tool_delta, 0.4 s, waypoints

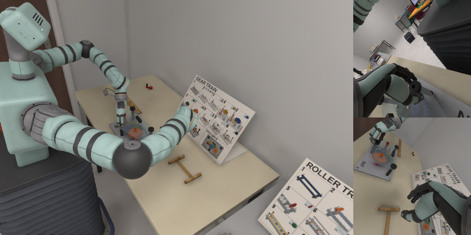R 50 640 727, 0 100 -1, 1 1 100, 28, tips 13 19 104, 20 59 105, 5 59 105. L -232 713 908, 0 100 2, -22 -2 98, 30, tips 13 -18 105, 21 -61 106, 5 -60 105. Base. Camera 807, 4 59 81, 100 -7 0

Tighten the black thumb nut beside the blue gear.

R499499500500500500501t500500500i500500500m500500500 L501498501501501424502t500501500i499499500m500499500 B500500500
